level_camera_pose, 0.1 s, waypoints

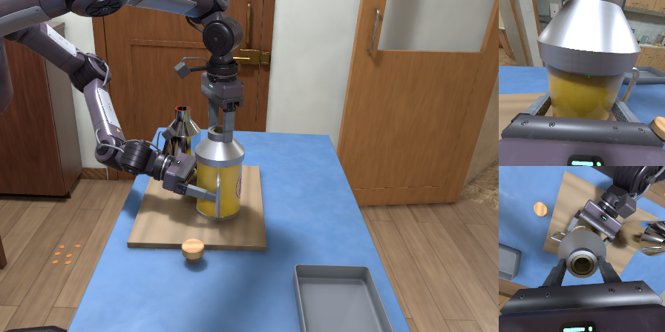R -44 391 924, 0 100 0, -49 0 87, 60. L -44 530 924, 96 21 -17, -17 0 -99, 102. Base. Camera 613, 2 46 89, 100 -5 0
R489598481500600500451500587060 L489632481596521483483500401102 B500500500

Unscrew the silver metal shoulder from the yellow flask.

R489598481500600500451500587020 L489632481596520483483499401092 B500499500
